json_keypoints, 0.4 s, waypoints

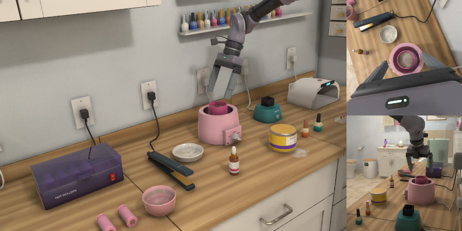R 276 -627 188, 40 -5 -92, -14 -99 -1, 110. Camera 1016 261 553, -48 -80 -36, -84 54 -8
{"arm": {"points": [228.1, -621.0, 298.1, 285.2, -562.7, 188.7, 266.5, -691.4, 187.6]}}

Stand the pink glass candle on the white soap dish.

{"arm": {"points": [228.3, -621.6, 244.7, 287.1, -564.9, 135.3, 267.7, -693.4, 135.5]}}
